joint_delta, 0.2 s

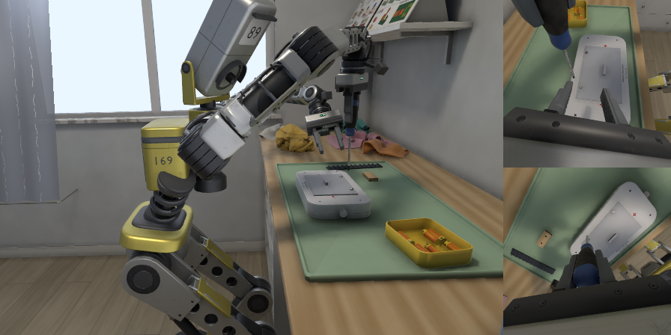R joints 132 -1 -107 64 134 -95 98, 432 43 229, 0 0 -100, -61 -80 0, 29. L joints 117 63 -108 120 131 -47 -53, 392 97 133, 10 -75 -66, -98 4 -19, 50. Torso joints 232. Base. Camera 136 -999 383, 1 96 -27, 100 -2 -2

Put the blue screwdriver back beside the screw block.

R470513531479458474226471 L562470476566310573539500 B500500500
